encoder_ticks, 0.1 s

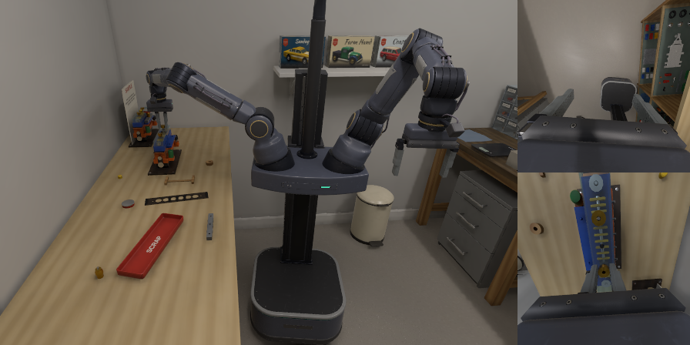R joints 90 40 -60 63 49 80 -151, -180 -688 178, 0 0 -100, 17 -99 0, 21. L joints -7 23 0 77 -20 83 10, 494 237 321, 0 0 -100, 0 -100 0, 110. Torso joints 573. Base. Camera 1243 -130 697, -88 -6 -47, -7 100 1
3071,2502,1367,2767,2609,2963,330,21,1964,2306,2045,2930,1821,2992,2164,110,573,0,0,2048

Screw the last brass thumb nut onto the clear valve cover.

3059,2514,1341,2775,2630,2966,510,15,1964,2305,2045,2929,1822,2992,2163,110,573,0,0,2048
